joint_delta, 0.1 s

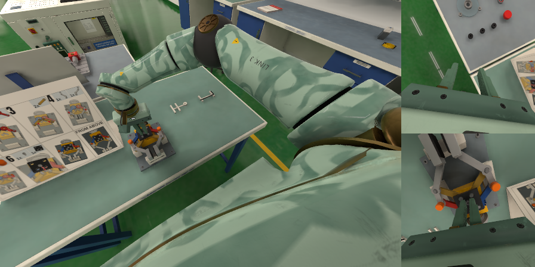R joints 102 2 -118 72 -98 78 -128, 509 0 78, 0 -2 -100, 15 99 -2, 8. L joints 106 119 -89 126 -143 103 26, 279 596 231, 29 36 -89, 79 -61 1, 44. Torso joints 353. Base. Camera 121 -37 527, 47 -29 -83, -52 -85 0

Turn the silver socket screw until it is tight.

R500501500503499497495492 B500500500
